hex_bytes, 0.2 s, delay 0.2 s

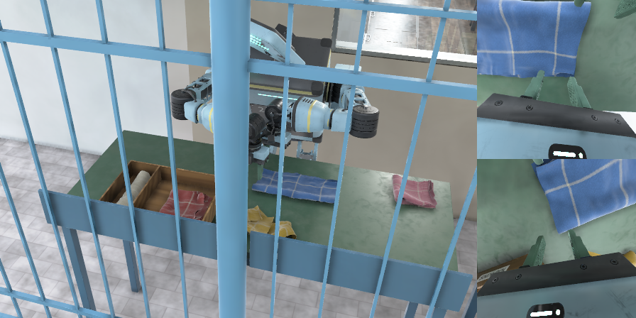R 54 1102 1470, 3 100 2, 89 -2 -45, 46. L 136 1105 1562, -1 100 -9, -89 3 45, 46. Base. Camera 1170, 0 58 82, 100 0 0

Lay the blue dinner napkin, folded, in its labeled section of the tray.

7ED8878327F481371094D81888581881181270393E800800800
